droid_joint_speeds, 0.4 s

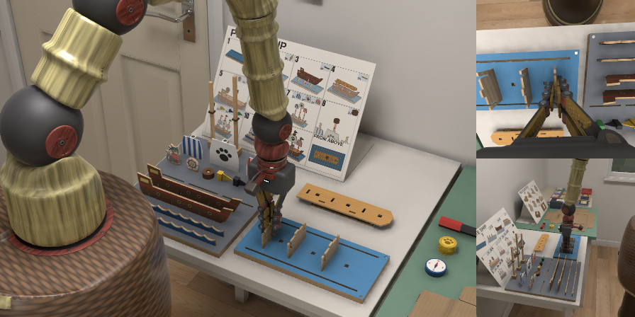R joints 7 42 34 95 -2 10 -17, 519 -61 29, 0 -1 -100, -20 98 -1, 3. Torso joints 407. Base. Camera -508 -922 1207, 59 55 -59, 67 -74 -2

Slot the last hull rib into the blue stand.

[0.01, -0.01, 0.00, 0.01, 0.09, -0.01, -0.10, 1.00, 0.000, 0.000, 0.000, 0.000]
